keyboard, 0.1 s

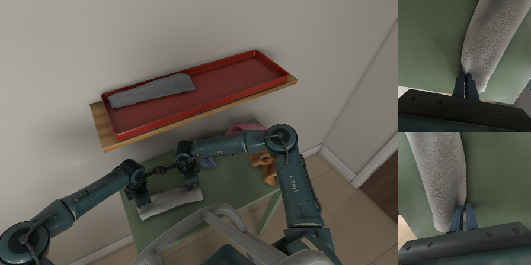R -52 819 453, 1 100 -3, -45 3 89, 8. L -211 811 380, 0 100 -2, 44 -2 -90, 5. Base. Camera 836, -1 75 67, 100 1 0

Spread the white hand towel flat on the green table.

R> x1
